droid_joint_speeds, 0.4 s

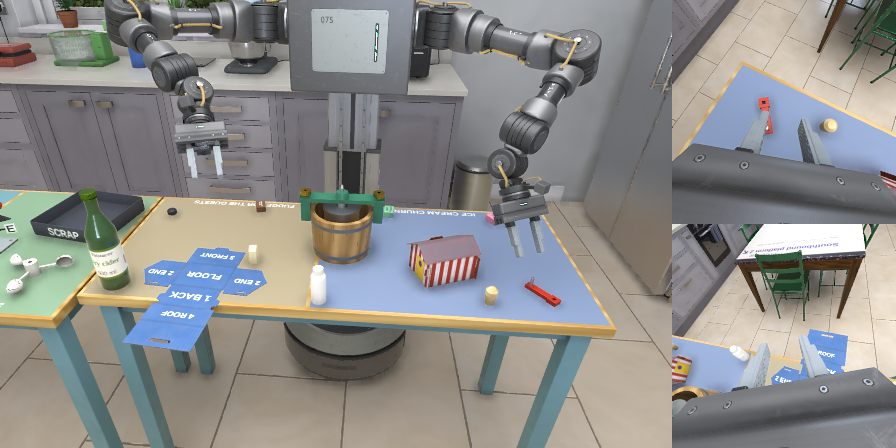R joints 100 53 -120 114 -16 -30 -72, 634 -254 301, 75 34 -57, 42 -91 1, 41. L joints 86 55 -123 100 -40 -43 -37, 569 473 123, 53 29 -80, 32 -94 -13, 42. Torso joints 852. Base. Camera 1457 124 702, -85 -10 -52, -12 99 1

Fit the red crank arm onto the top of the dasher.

[0.00, 0.00, 0.00, 0.00, 0.00, -0.01, 0.00, 0.63, -0.36, -0.13, 0.04, -0.60, 0.35, -0.05, 0.42, 0.62, 0.001, 0.000, 0.000, 0.000]
